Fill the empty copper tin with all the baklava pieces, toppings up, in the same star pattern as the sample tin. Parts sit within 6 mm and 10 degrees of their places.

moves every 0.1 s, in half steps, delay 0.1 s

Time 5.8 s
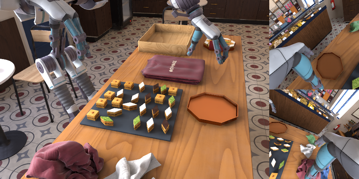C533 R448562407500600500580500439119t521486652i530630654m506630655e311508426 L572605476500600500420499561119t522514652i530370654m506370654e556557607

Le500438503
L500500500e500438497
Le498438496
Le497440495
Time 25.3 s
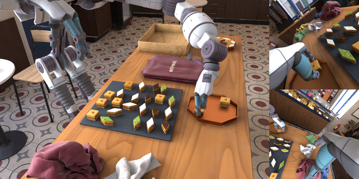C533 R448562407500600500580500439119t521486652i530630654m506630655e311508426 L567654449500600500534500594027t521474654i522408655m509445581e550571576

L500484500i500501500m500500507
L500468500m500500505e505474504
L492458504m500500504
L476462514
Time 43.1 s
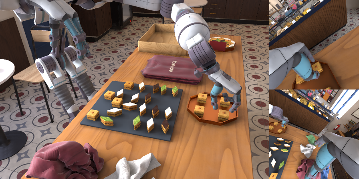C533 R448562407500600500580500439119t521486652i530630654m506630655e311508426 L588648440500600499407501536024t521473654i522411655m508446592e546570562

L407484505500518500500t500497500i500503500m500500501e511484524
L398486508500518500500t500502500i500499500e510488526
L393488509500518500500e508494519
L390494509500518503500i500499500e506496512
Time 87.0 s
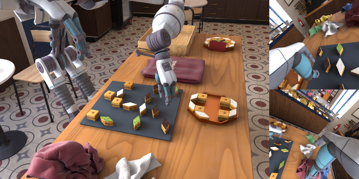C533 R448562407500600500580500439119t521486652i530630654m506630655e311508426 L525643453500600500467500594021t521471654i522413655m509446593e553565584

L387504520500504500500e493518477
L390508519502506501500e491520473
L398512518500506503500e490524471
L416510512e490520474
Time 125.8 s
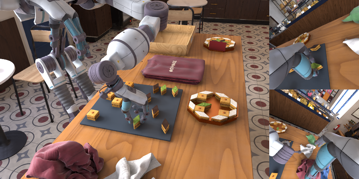C533 R448562407500600500580500439119t521486652i530630654m506630655e311508426 L497653430500600500401500489011t521465653i523420655m509446590e522574525

L503446502m500500496
L524456509500496500500e518472512
L549476519500494500500t501493499m500500496e527478524
L576488530500492500500e537484540
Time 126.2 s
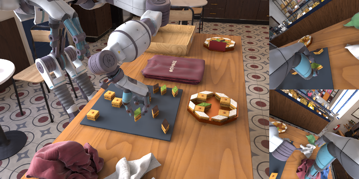C533 R448562407500600500580500439119t521486652i530630654m506630655e311508426 L498644431500600500401500489011t521464653i523420655m509447586e524570526

L591492537502490501500e542488549
L604494542502488501500m500499497e545490556
L609498543500488500500e543492558
L609496543500488500500e541490558
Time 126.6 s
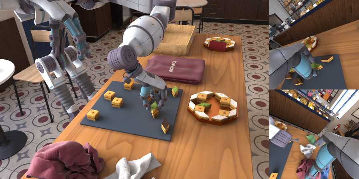C533 R448562407501600500580500439119t521486652i530630654m506630655e311508426 L519642439499600500402499481011t521465653i523420655m509446582e532567536

L607500545501488498500e536492557
L610500545501488498500e533492555
L610502545501488498500e530492555
L610504545500488500500e529494554
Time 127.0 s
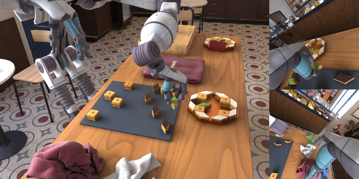C533 R448562407501600500580500439119t521486652i530630654m506630655e311508426 L541642448500600500404500473011t521465653i523420655m509445581e540565547

L609502543498488499500e526494551
L609504543498488499500e522496546
L606506544501488498500e517498542
L602510543501488498500e514502534
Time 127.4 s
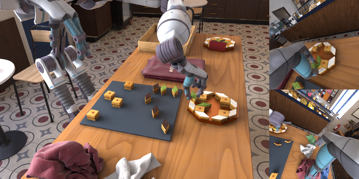C533 R448562407501600500580500439119t521486652i530630654m506630655e311508426 L563643457500600500407500464011t521465653i523420655m509445581e545564558

L591512537500490500500e512504530
L572512529498492499500e508504522
L548510520498494499500e504504511
L527506511500496497500
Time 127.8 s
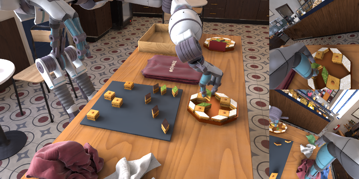C533 R448562407500600500580500439119t521486652i530630654m506630655e311508426 L580645465499600500409499458011t521464653i523420655m509445581e548565564

L513504506
L504502501
hold
hold
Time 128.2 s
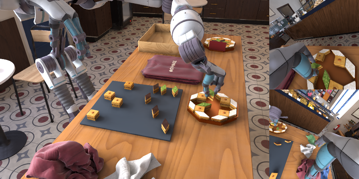C533 R448562407500600500580500439119t521486652i530630654m506630655e311507426 L583646466500600500410500457011t521464653i523420655m509445581e548565565

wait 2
L498502499502498501500
L497508500500496503500
L497518500
L500526500
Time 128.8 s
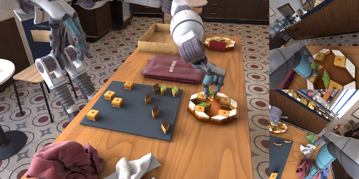C533 R448562407500600500580500439119t521486652i530630654m506630655e311507426 L582646466500600500410500456011t521464653i523420655m509445581e547565564

L500530500
L500530500t501495499i501505499
L500526500t500498500i500502500
L498520499t500501500i500499500
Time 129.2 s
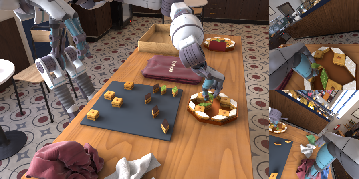C533 R448562407500600500580500439119t521486652i530630654m506630655e311507426 L582652466499600500410499455011t521465653i523420655m509445581e547569563

hold
Lt500501500i500499500
L500500500t500501500i500499500
Lt500503500i499497500
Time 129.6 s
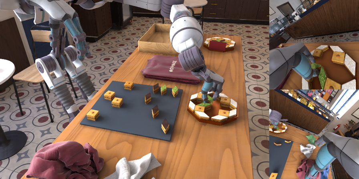C533 R448562407500600500580500439119t521486652i530630654m506630655e311507426 L582655465499600500410499455014t521466654i523419655m509445581e546570563

Lt500504500i499497500
Lt500503500m500500502
L500498500m500501507
L500494500m500500508
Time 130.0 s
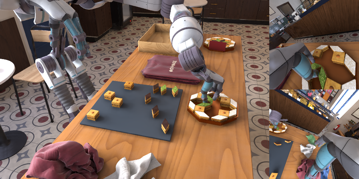C533 R448562407500600500580500439119t521486652i530630654m506630655e311507426 L582655466499600500410499455019t521470654i523416655m509445581e546571563

L500484500m500500503e504484501
L500468500t500499500m500500503
L492458507500502500500t500501500i500498500m500500503
L475458516500506500500m500501504
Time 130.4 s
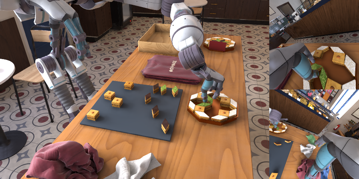C533 R448562407500600500580500439119t521486652i530630654m506630655e311508426 L582652466499600500410499455019t521470654i522415655m509446588e547568563

L452470531500512500500m500500503
L431478542500516500500m500499502e519482553
L418484552500518500500e519482559
L407490556500520500500e517486559
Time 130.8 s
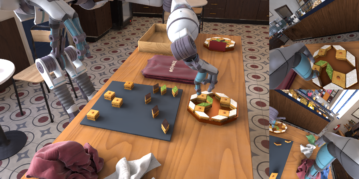C533 R448562407500600500580500439119t521486652i530630654m506630655e311508426 L575645470500600500408500461020t521470654i523413655m509447592e550564572

L405498557500520500500e513496554
L411504554502520501500e510498549
L423512548502518501500e507504539
L444516535502514501500e504506527
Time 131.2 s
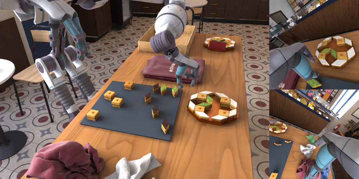C533 R448562407501600500580500439119t521486652i530630654m506630655e311508426 L555644482501600499403501476021t521470654i522413655m509446592e553562583

L463516521502510501500e502508514
L481510511e501504508
L492506504500502503500
hold
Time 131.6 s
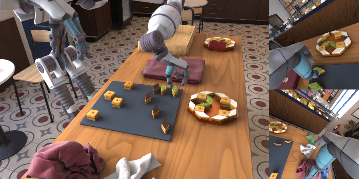C533 R448562407500600500580500439119t521486652i530630654m506630655e311508426 L546646487501600500401501483021t521470654i522413655m509446592e554564587

L500500500
hold
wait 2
L495508503501498498500
L492514507
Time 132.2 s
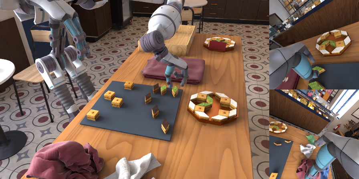C533 R448562407500600500580500439119t521486652i530630654m506630655e311507426 L546647488500600500401500483021t521470654i522413655m509446592e554564587

L493522505500498500500
L499524502
L499530502
L499530502t500497500i500503500e498510493
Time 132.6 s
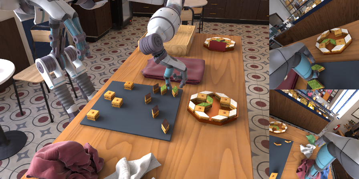C533 R448562407500600500580500439119t521486652i530630654m506630655e311507426 L545651488500600500402500482021t521470654i522413655m509446592e553566587

L500522500t500494500i500507500
L501510498t500494500
L500504500t500494500i501507500
Lt500498500
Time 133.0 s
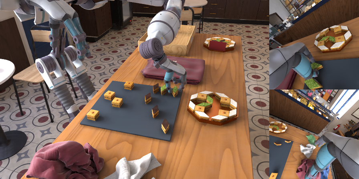C533 R448562407500600500580500439119t521486652i530630654m506630655e311508426 L545655489500600500402500482015t521467654i523417655m509446592e553568586

Lt501497499i501505499
L500498500t501494498i501507498m500500496
L500486500
L500470500t501491498i501508498m500500496
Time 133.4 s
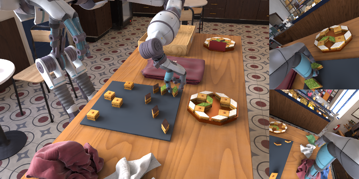C533 R448562407500600500580500439119t521486652i530630654m506630655e311508426 L545655489500600500402500482012t521465654i523421655m509445592e553568586

L500452500m500500496
L502446497t501492498m500500496e504470501
L514456486502496501500m500500496
L528474468502494501500m500500496
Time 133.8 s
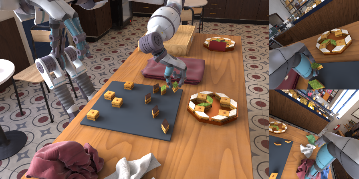C533 R448562407500600500580500439119t521486652i530630654m506630655e311508426 L545647488500600500402500482011t521465653i523421655m509445586e554564587

L543488453502492501500
L556490440501490498500m500500497e490494451
L562494432501490498500e488494442
L565498429498490499500e485498439
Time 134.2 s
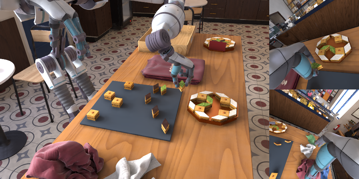C533 R448562407500600500580500439119t521486652i530630654m506630655e311508426 L553643480500600501403500477011t521465653i523421655m509445582e553563580

L565502429498490499500e482504437
L566500427498488499500e478504431
L566504427498490499500e475508426
L565508429498490499500e472510423
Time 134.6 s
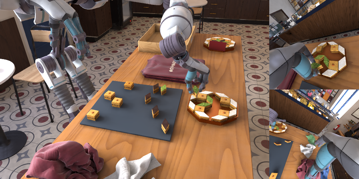C533 R448562407500600500580500439119t521486652i530630654m506630655e311507426 L565642467500600501405500470011t521465653i523421655m509445581e549562567

L562508432500490497500
L554512438500490497500
L542514454500492497500
L529514467498494499500
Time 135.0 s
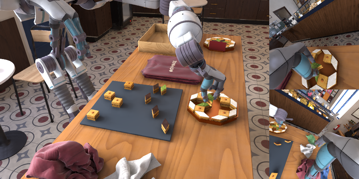C533 R448562407500600500580500439119t521486652i530630654m506630655e311507426 L579644451499600501407500462011t521465653i523421655m509445581e542565552

L517510483497496498500
L509504492
hold
L501500498
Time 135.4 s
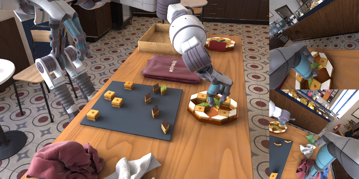C533 R448562407500600500580500439119t521486652i530630654m506630655e311508426 L583646447500600500409500459011t521465653i523421655m509445581e539567546

hold
hold
hold
hold
